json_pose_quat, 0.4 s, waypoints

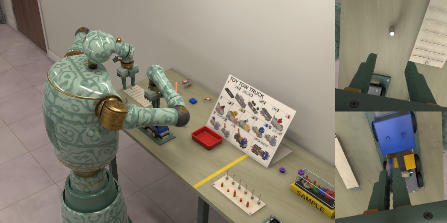R 403 26 138, 0 0 -100, -98 -18 0, 6. L 360 273 149, 0 0 -100, 98 19 0, 44. Base. Camera -389 -1591 1410, 38 72 -58, 88 -47 0
{"right": {"position": [0.403, 0.026, 0.138], "rotation": [0.003, -0.768, 0.640, 0.000], "gripper": 0.006}, "left": {"position": [0.360, 0.273, 0.149], "rotation": [0.001, 0.636, 0.772, 0.001], "gripper": 0.044}, "base": [0.000, 0.000, 0.000]}

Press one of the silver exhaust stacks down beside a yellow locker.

{"right": {"position": [0.403, 0.026, 0.132], "rotation": [0.004, -0.768, 0.640, -0.001], "gripper": 0.000}, "base": [0.000, 0.000, 0.001]}
